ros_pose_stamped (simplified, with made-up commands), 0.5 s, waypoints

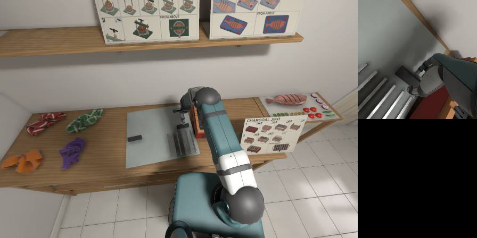R 590 220 86, -46 -14 -88, 83 27 -48, 25, tips 15 19 124, 15 75 125, 6 43 74. Base. Head 7 55. Camera 12 182 953, 57 7 -82, 12 -99 0
pose: {position: {x: 0.5898, y: 0.2201, z: 0.0859}, orientation: {x: -0.570, y: -0.783, z: 0.200, w: 0.150}}
gripper: {position: 0.0247}
thumb: {thumb_x: 0.0149, thumb_y: 0.0195, thumb_z: 0.1240}
index: {index_x: 0.0154, index_y: 0.0749, index_z: 0.1251}
middle: {middle_x: 0.0064, middle_y: 0.0435, middle_z: 0.0739}
base: {forward: 0.0000, left: 0.0000, turn_left: 0.000}
head: {pan: 0.120, tilt: 0.961}

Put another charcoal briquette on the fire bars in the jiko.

pose: {position: {x: 0.5894, y: 0.2201, z: 0.0475}, orientation: {x: -0.570, y: -0.783, z: 0.200, w: 0.149}}
gripper: {position: 0.0272}
thumb: {thumb_x: 0.0149, thumb_y: 0.0175, thumb_z: 0.1240}
index: {index_x: 0.0154, index_y: 0.0759, index_z: 0.1251}
middle: {middle_x: 0.0064, middle_y: 0.0436, middle_z: 0.0736}
